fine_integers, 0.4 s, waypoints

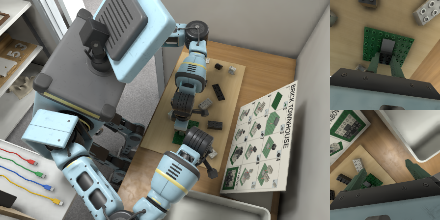R 488 -184 124, -1 0 -100, -52 -85 1, 110. L 413 -1 38, 0 0 -100, -2 -100 0, 31. Base. Camera 490 -487 986, -16 51 -85, 97 23 -4
48778,-18368,12446,30162,-8539,-95,11000,41349,-57,3840,31407,-301,70,3055,0,0,0

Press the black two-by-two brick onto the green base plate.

48822,-18377,12408,30161,-8540,-106,11000,41356,-59,2600,31416,-296,47,0,-2,4,0
